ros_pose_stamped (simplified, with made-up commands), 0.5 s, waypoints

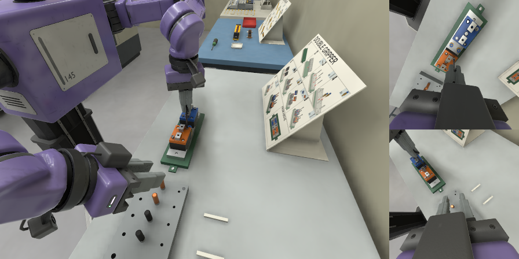R 450 -249 187, 32 63 -71, 88 -47 -1, 26. L 436 5 160, -1 4 -100, 89 46 1, 4. Base. Camera 580 -408 471, -20 71 -68, 96 27 0
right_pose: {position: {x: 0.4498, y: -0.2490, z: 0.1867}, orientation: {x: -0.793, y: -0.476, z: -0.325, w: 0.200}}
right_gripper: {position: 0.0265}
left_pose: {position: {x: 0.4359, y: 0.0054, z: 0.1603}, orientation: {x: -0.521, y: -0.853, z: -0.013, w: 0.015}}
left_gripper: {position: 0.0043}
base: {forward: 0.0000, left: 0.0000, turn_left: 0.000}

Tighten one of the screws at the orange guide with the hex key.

right_pose: {position: {x: 0.4491, y: -0.2487, z: 0.1878}, orientation: {x: -0.793, y: -0.476, z: -0.325, w: 0.199}}
left_pose: {position: {x: 0.4340, y: 0.0048, z: 0.1683}, orientation: {x: -0.175, y: -0.984, z: -0.005, w: 0.020}}
left_gripper: {position: 0.0000}
